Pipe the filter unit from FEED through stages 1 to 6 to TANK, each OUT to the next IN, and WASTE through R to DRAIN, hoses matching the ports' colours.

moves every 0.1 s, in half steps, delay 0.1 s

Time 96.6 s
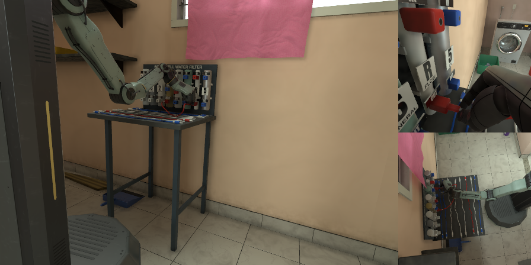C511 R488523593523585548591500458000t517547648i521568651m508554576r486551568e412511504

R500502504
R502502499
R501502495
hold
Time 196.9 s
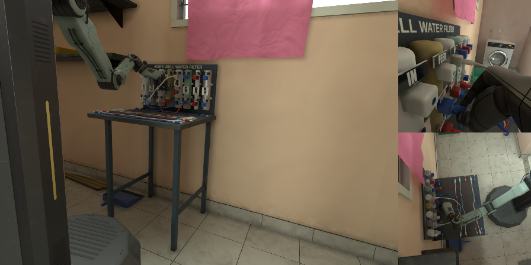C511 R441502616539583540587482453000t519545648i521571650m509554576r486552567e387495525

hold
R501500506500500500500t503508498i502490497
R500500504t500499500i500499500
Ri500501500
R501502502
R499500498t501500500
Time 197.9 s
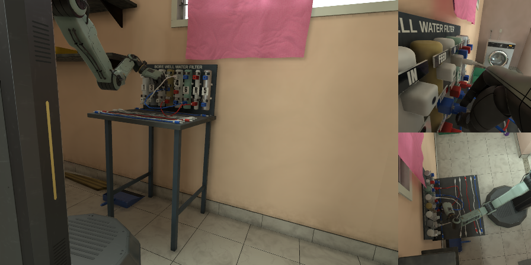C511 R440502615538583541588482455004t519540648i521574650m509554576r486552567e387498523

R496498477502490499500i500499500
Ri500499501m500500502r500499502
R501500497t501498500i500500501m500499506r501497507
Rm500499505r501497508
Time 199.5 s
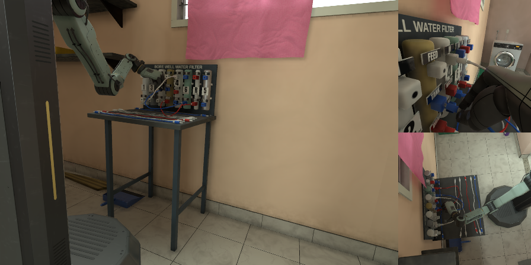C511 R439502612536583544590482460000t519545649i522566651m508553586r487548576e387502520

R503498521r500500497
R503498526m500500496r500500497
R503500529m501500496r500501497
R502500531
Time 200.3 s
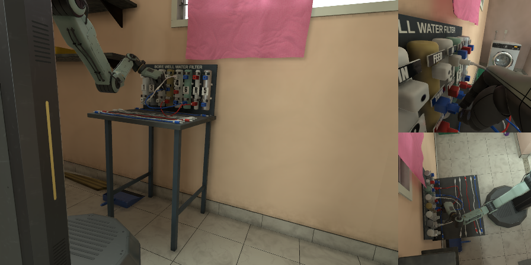C511 R440502614536583542589482458000t516548648i521568652m508553577r487550569e387499522

Rr499502499
R500500523
R501500513
R500500504
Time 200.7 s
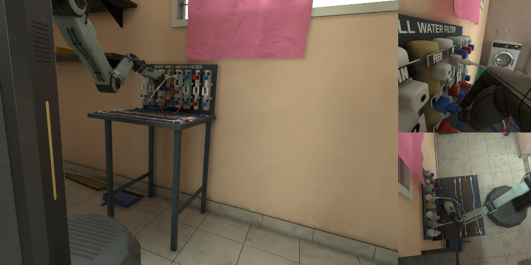C511 R440502614536583543590483459000t516547648i521568652m508554576r486552567e387500521

R501500497
R501498495
R500498496
hold
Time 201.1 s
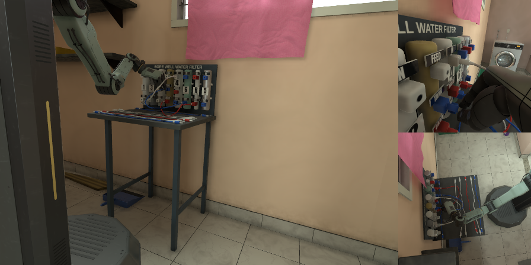C511 R440502613535583544590483460000t518547648i522567652m508554576r486552567e388501520

hold
R498498497t505529487i506466484m500500501r500499501
Rt504516494i503481492m500499506r501498505
R499498494t502500499i500498498m500498509r501499506
R496496493t501494500i499505499m500500507r501497509
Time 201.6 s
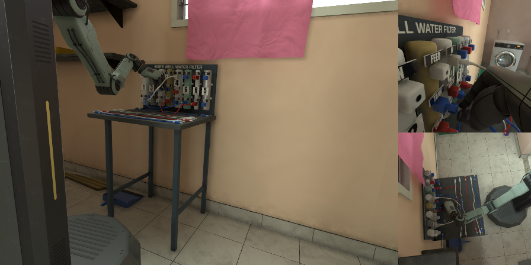C511 R440502613535583544590483460000t518546649i522567651m508553579r486550571e388502520

R494490490t501494500i499505499m499500508r500498508
R491482484t500495500i499505499
R482478469t500498500i499502500
R473478449t500501500
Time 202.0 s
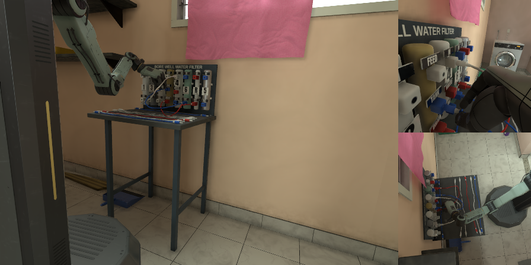C511 R438499610535582544590483461003t519540648i521572650m508552589r487548579e386503518

R465484430499498498500t500501500
R459494420497494499500i500499500
R456500419498490501500
R460496419498488501500
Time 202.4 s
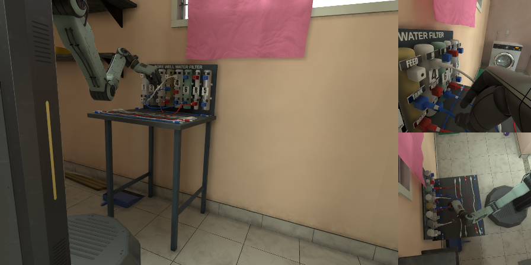C511 R430496595534583545592482464003t519540648i521572650m508552589r487548580e382512508

R493468423501490497500
R532442428502494496500
R573446435501500502500
R601466442501502506500
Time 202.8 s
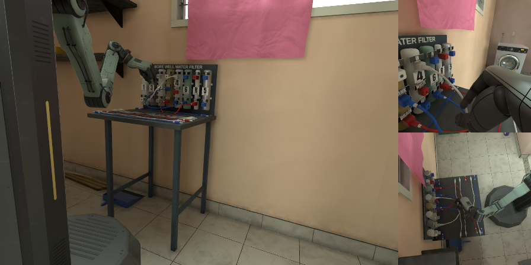C511 R431488579531581549594482470002t519540648i521572650m507552589r487548580e386516503

R611482448501504506500
R613490448500506507500
R614496450501506509500
R616502454502506508500
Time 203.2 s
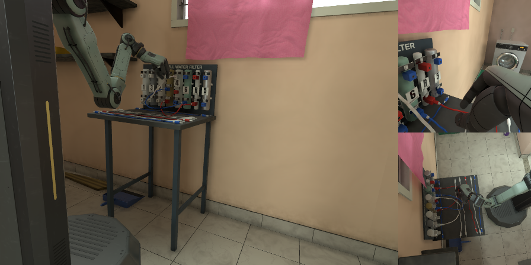C511 R456485567528583548594488467002t519540648i521572650m507552589r487548580e401516501

R618510460503506505500
R616520470503506505500
R610538490501506506500
R599558512501506506500
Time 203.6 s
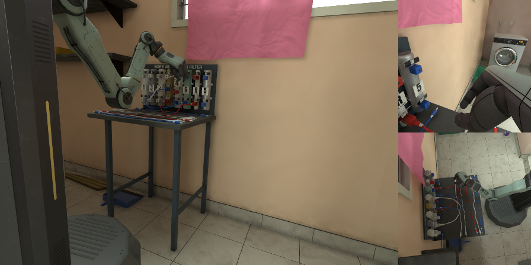C511 R481488559525584549593494463002t519540648i521572650m507552589r487548580e415515496

R581578536501506506500
R562590552501504506500
R547598561
R538602561501502502500
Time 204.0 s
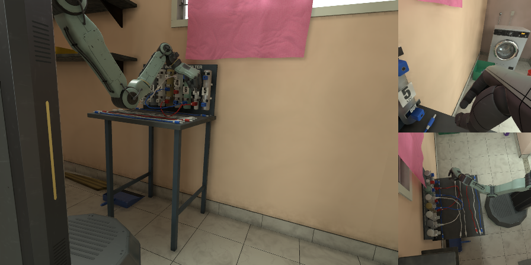C511 R498505567521585548592499461002t519540648i521572650m507552589r487548580e419515494

R530606564
R522598559
R510562538
R501522513
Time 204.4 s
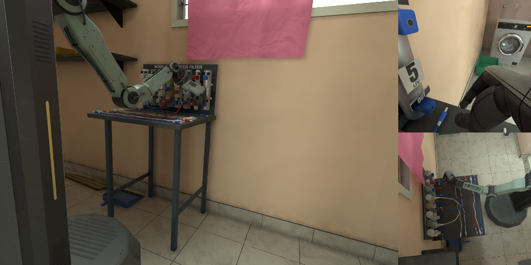C511 R505527579521585548592501460002t519540648i521572650m507552589r487548580e419514495

hold
R497500502
R500502507
R507512519
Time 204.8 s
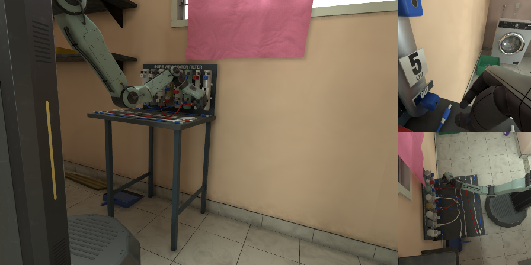C511 R505528580521585549592500460002t519540648i521572650m507552589r487548580e419514495

R513522534
R514526540
R515526542
R515522542
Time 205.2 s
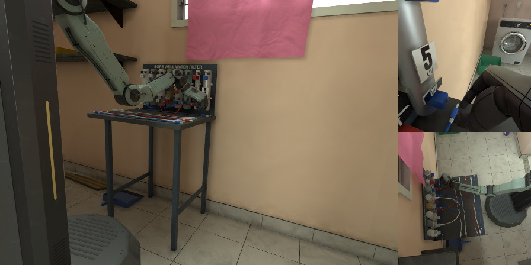C511 R508532587521585548592500460002t519540648i521572650m507552589r487548580e421510500

R515520538
R510524525
R505526509
R498516497
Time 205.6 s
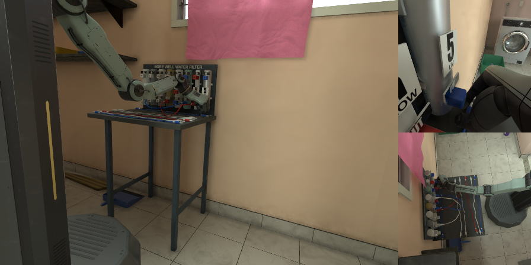C511 R510538594521585548592500460002t519540648i521572650m507552589r487548580e423506504

R495504487
R491500480
R488500472
R484500461
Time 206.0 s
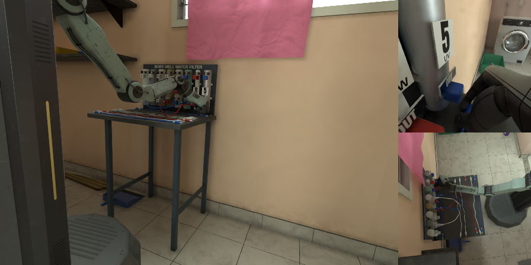C511 R509539591521585549592500460002t520540648i521572650m507552589r487548580e421510501

R480502454
R478500450
R478500450
R479502452
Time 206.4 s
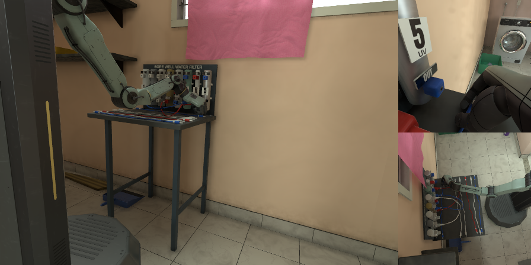C511 R504539581521585549592500460002t520540648i521572650m507552589r487548580e416517492

R480502454
R483500462
R488500472
R493500481
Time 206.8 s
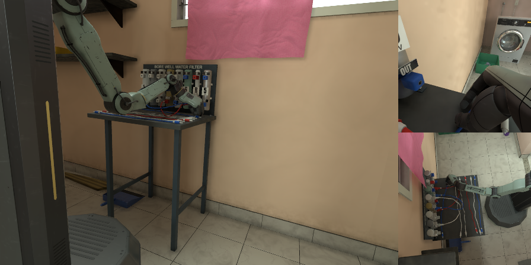C511 R500539572521585549592500460002t520540648i521572650m507552589r487548580e412522485

R496502489
R497502495
R499500498
hold
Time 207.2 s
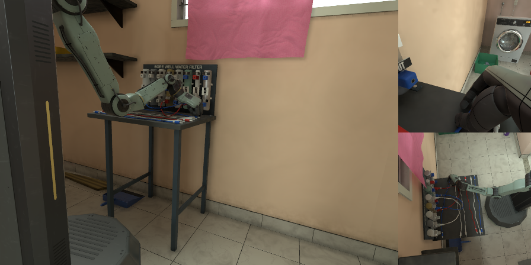C511 R499539569521585549592500460002t520540648i521572650m507552589r487548580e412523484

hold
R495472487
R488442472
R482414460
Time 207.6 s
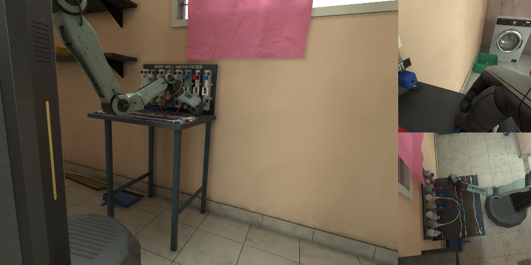C511 R499535567521585549592500460002t520540648i521572650m507552589r487548580e412523484

R476398454499500498500
R466390462494492497500
R455394473491480496500
R442402492485466490500
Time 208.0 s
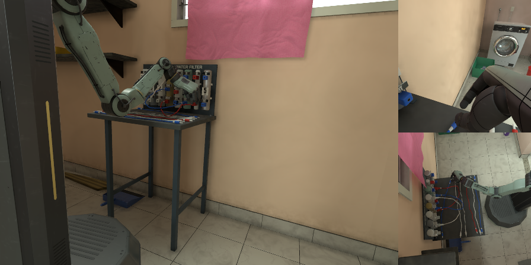C511 R492513559521585547593497464002t520540648i521572650m507552589r487548580e413522485

R432412509479456487500
R425422522477452483500
R423430531475450480500
R424436532476450479500
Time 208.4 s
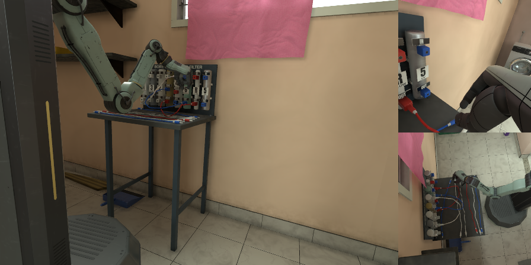C511 R477495560517590540599483496002t520540648i521572650m507552589r487548580e411519492

R423436531478450478500
R423440531477450476500
R424444532476452475500
R425452534478454474500
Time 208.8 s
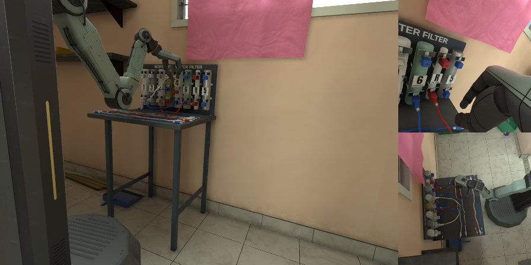C511 R461482567521593530588469536002t520540648i521572650m507552589r487548580e408514501

R424462537480454473500
R426474540479456471500
R427484542479456471500
R427494546478456469500
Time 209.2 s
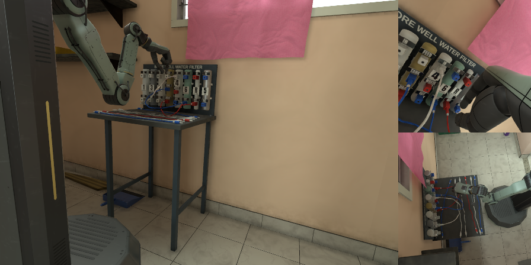C511 R445474575532592522562461568002t520540648i521572650m507552589r487548580e401512507

R428504548479458468500
R429516550479458468500
R430526552479458468500
R432538555479458468500
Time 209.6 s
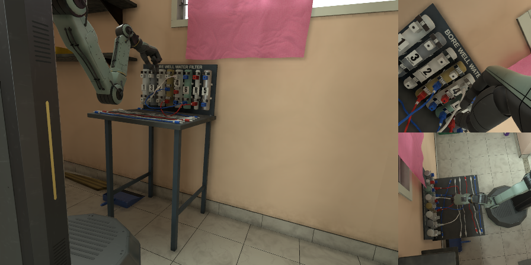C511 R430476586548586520527464589002t520540648i521572650m507552589r487548580e392513507

R434550559481458467500
R436562562481456467500
R437572566482456469500
R439582567483458471500
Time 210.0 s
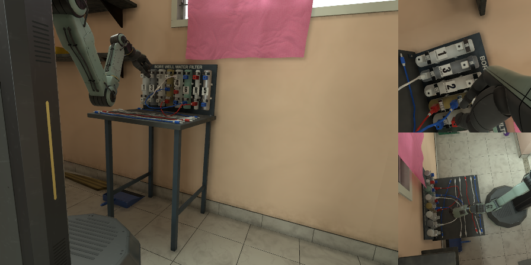C511 R416486599562575525489478597002t520540648i521572650m507552589r487548580e386516503

R441586566484458472500
R445588564488458475500
R446588566489460476500
R446588566490460478500
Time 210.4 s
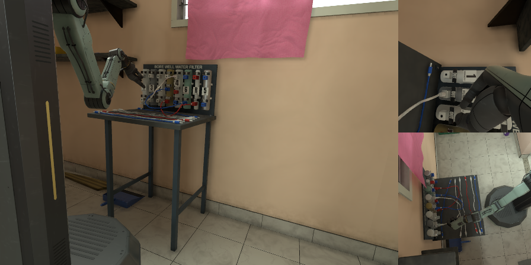C511 R403505615567565536457495590002t520540648i521572650m507552589r487548580e383518500

R446588566490460478500
R447590565491460480500
R452582560494464482500
R471550538497478490500
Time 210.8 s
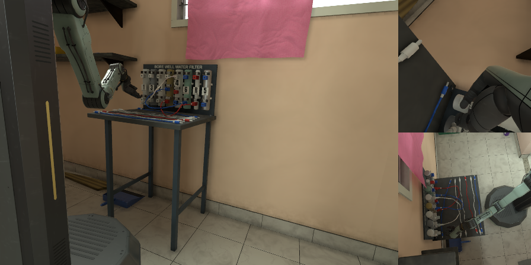C511 R391523630565557550433512574002t520540648i521572650m507552589r487548580e381516503

R491518512
hold
hold
hold
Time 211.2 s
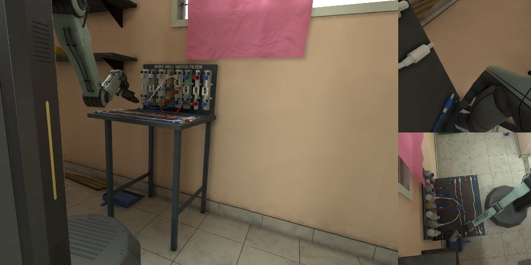C511 R389527633564555554429514569002t520540648i521572650m507552589r487548580e381516503

hold
R509510516
R517522534
R519526542
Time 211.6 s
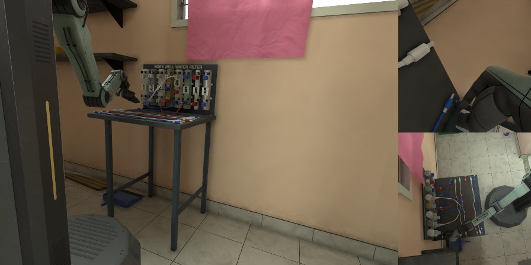C511 R390529635564555554429514569002t520540648i521572650m507552589r487548580e381514505

R519526542
R518522540
R517522537
R511524524
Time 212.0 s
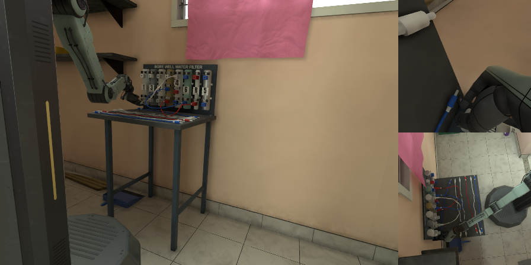C511 R394534645564556553429514569002t520540648i521572650m507552589r487548580e383509512

R506526510
R503520498
R500508488
R496504481r500500501
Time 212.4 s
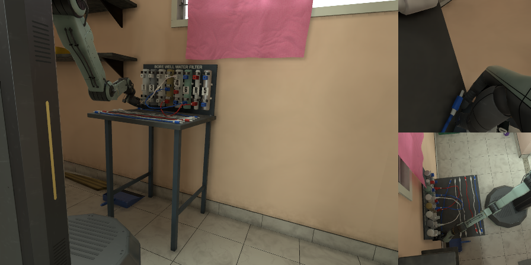C511 R395538646564555554429514569002t520540648i521572650m507552589r487548579e383510511

R492500479
R485498467
R480500456
R478500450
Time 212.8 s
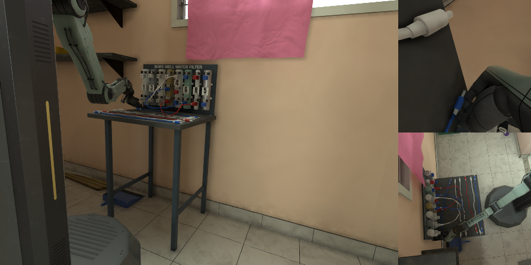C511 R392539640563556554429514569002t519540648i521572650m507552589r487548580e382515505

R479500452500500500500
R483500462
R488500472
R492502482
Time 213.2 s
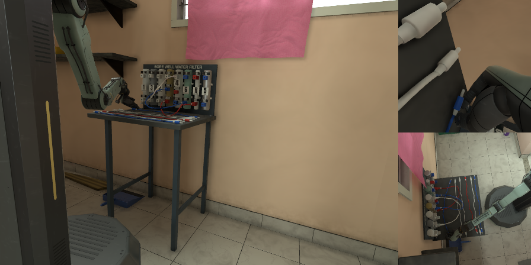C511 R388538631563555554429514569002t519540648i521572650m507552589r487548580e381520497

R494500490
hold
hold
hold
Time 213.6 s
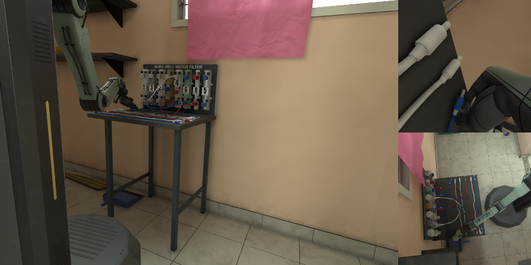C511 R387539629563556554429514569002t519540648i521572650m507552589r487548580e380520496

hold
hold
R500480500
R500460500499504505500
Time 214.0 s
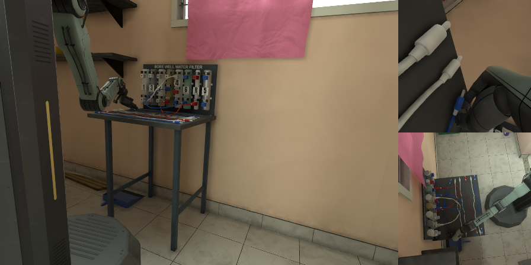C511 R387538629563556554429514569002t519540648i521572650m507552589r487548580e380520497

R500454500496514521500
R502460499493524536500
R503472501490530543500
R504486502490532543500
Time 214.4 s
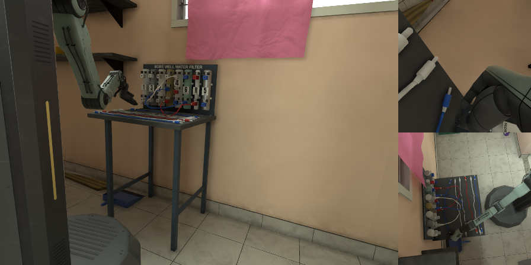C511 R387530628558569544437504577002t519540648i521572650m507552589r487548580e381516503

R504494502490532543500
R503494501490534543500
R504494500490534543500
R504494500491536540500
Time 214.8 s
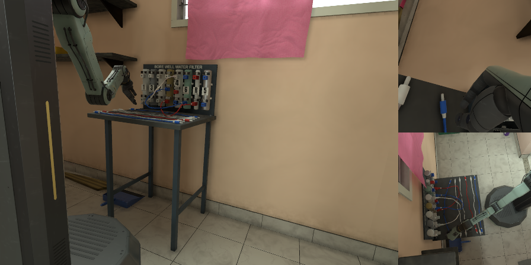C511 R387529628541588525459493591002t519540648i521572650m507552589r487548580e383512509

R505496501491536540500
R504498500490536538500
R506498499490538538500
R506496499490538538500
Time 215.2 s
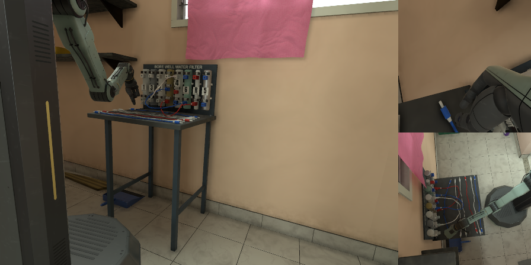C511 R387529627517598511488491599002t519540648i521572650m507552589r487548580e385508513

R506498499489540537500
R505498497489538534500
R503500498494522522500
hold
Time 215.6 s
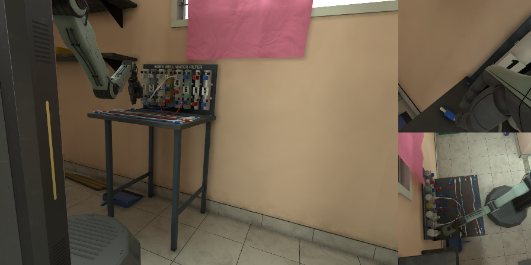C511 R387529626492600502517500599002t519540648i521572650m507552589r487548580e388506516

R500498500
hold
R500504500t500501500i500498500
R505522501t500502499i500497499
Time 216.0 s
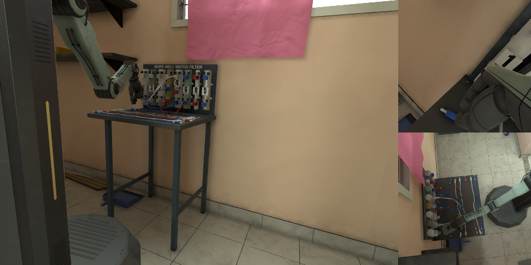C511 R387529626491600502518500598002t519541648i521571650m507552589r487548580e388506515

R513542502500498500500t501512497i502488496m500500498r500500498
R516546500t500502500i500499500m500500501r500500499
R515536498t501505499i501495499m501500500r500500499
R502520499t502514494i503486494m500500497r500500497
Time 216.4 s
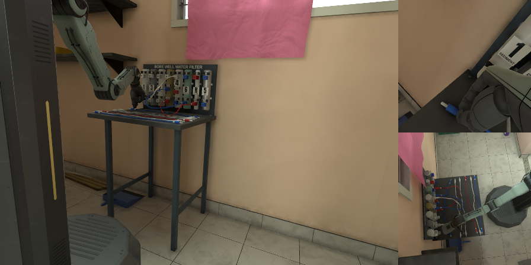C511 R390537626491600501517500599000t520546647i522566649m508552589r487548579e389508513

R487508501t500498501i500502501m500500501r500500501
R472504504t500500501i500501500m500500499r500500501
R465504507i499500500m500500499r500500499
R460504507500502504500m500500497
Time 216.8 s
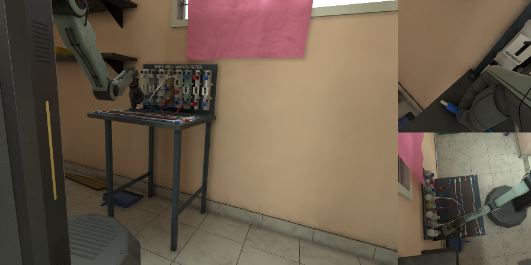C511 R385538627491600502517500599000t520548647i523565649m508552587r487548578e387508514

R460506507501504513500
R463506508505504532500i500498500m500500498r500501498
R465508507508502546500t500501500m500500498
R472508504508502546500m500500498r500501498
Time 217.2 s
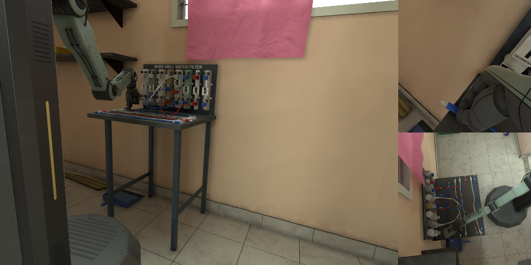C511 R377538629471595506519500598000t519548648i522564649m508552585r487549575e388509513

R479508503509502539500t500503499i500497499m500500497r500500497
R485506502507502528500m500500497r500500497
R491504501504500519500t500501500i500499500m500501497
R494502501502500511500t500499500i500501500
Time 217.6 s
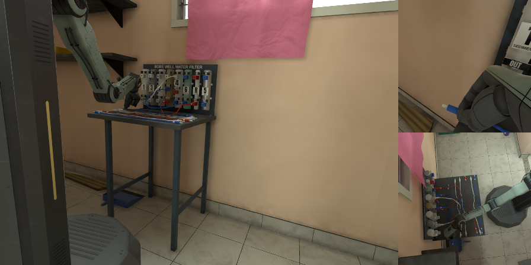C511 R372539630451587510520500598000t519548647i522564649m508553581r487550572e390511510

Ri500501500m500500501r500500501
R500500500t501499500m500499502
Rt500498501i499502501m500499503r500500502
Ri499502501m500500503r500500502
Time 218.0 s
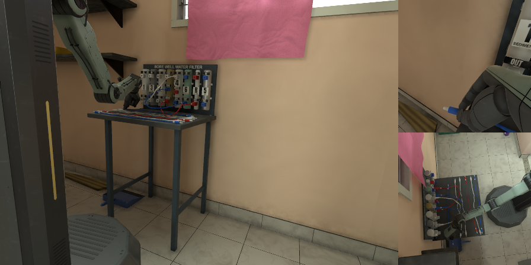C511 R372539630449586510520500598000t519547648i522565649m508552583r487549573e391511510

Rt500497501i499504501m500500506r500499506
Rm500500506r500499506
Rm500500503
Rm500500502
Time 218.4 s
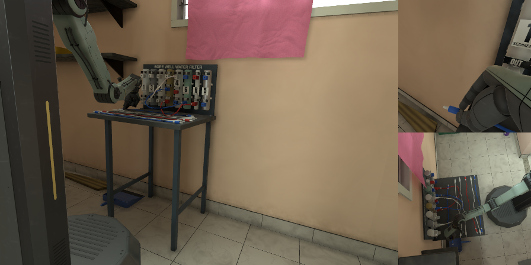C511 R372539630449586510520500598000t519544649i521569650m508552589r487548580e391511510

hold
hold
Rt500497500i500502500
R500498500t500493500i499506500
